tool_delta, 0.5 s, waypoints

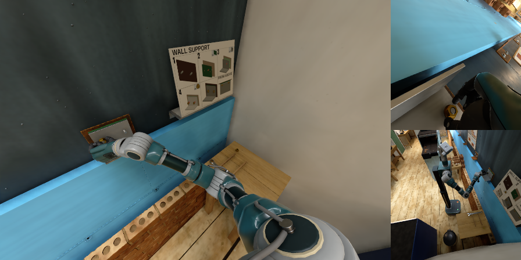R -372 387 378, -66 7 75, -66 42 -62, 14, tips 16 26 124, 16 67 125, 7 43 73, -10 40 62, -22 39 56. Base. Head -32 40. Camera 1541, 0 65 76, 100 0 0

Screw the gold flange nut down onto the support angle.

R502501500499501373499t500500500i500500500m500500501r500500504l501500503 B500500500 E500500
